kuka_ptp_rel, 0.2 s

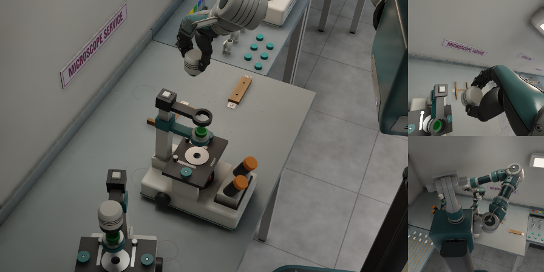R joints 114 33 -111 126 -104 102 -40, 457 -104 378, 5 -1 -100, 63 -78 4, 37, tips 15 18 124, 24 70 125, 6 70 125, -10 42 56, -22 42 51. Torso joints 828. Base. Camera 385 862 1186, 3 -68 -73, -99 -9 5

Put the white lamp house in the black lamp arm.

PTP_REL {A1 0.07, A2 -7.36, A3 -2.26, A4 0.69, A5 1.37, A6 -2.31, A7 6.64}
GRIP(21.6)
